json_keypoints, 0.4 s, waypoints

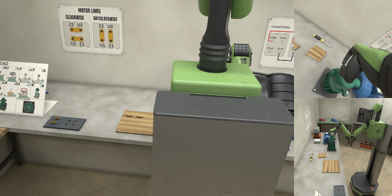R 638 -166 264, 0 0 -100, 100 -4 0, 25, tips 17 38 107, 18 57 109, 5 98 119, -13 96 113. Base. Camera -525 87 767, 88 10 -46, 12 -99 2
{"arm": {"points": [637.6, -165.8, 383.6, 615.3, -164.9, 263.6, 660.2, -166.5, 263.7], "thumb": [16.9, 37.6, 107.4], "index": [18.2, 57.2, 109.4], "middle": [4.5, 97.6, 119.1], "ring": [-13.5, 96.1, 112.8]}, "base": [0.0, 0.0, 0.000]}

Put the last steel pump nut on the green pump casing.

{"arm": {"points": [637.0, -164.7, 383.8, 620.9, -164.1, 263.8, 653.1, -165.8, 263.8], "thumb": [17.2, 40.3, 104.5], "index": [19.3, 51.0, 106.1], "middle": [4.5, 106.2, 118.1], "ring": [-14.1, 101.5, 112.2]}}
